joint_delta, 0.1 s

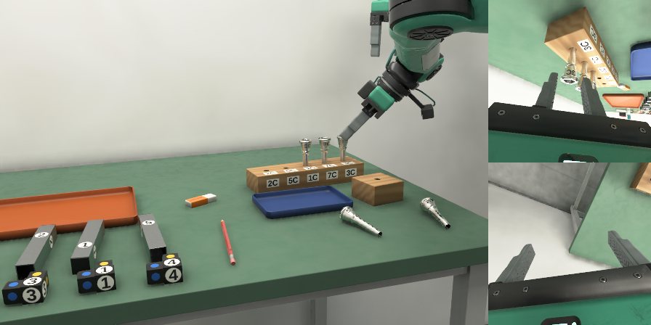R joints 99 16 -84 74 -84 98 -116, 667 -28 267, 2 3 -100, 8 100 4, 110. L joints 95 43 -109 115 43 -80 101, 640 227 105, 63 23 -74, -33 94 1, 35. Torso joints 586. Camera 140 1192 319, 62 -75 -25, -78 -63 -3

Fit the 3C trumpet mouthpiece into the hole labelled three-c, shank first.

R498501499502499498501500 L532507519536538465496500 T502
